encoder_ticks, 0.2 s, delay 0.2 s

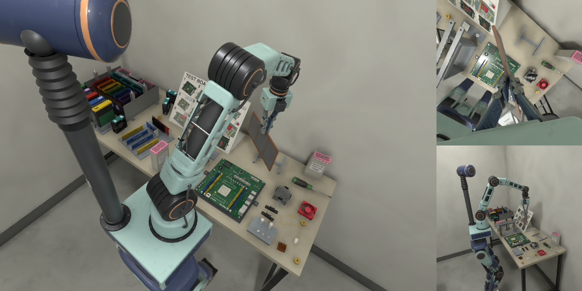R joints 17 22 18 94 -7 65 -53, 522 -29 345, 0 0 -100, 82 -57 0, 5. Torso joints 405. Base. Camera -212 -268 1009, 58 35 -73, 61 -78 11
2241,2297,2248,3119,1965,2787,1447,5,405,0,0,2048

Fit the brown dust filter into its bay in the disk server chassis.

2240,2296,2248,3120,1965,2787,1449,0,405,2,50,2086
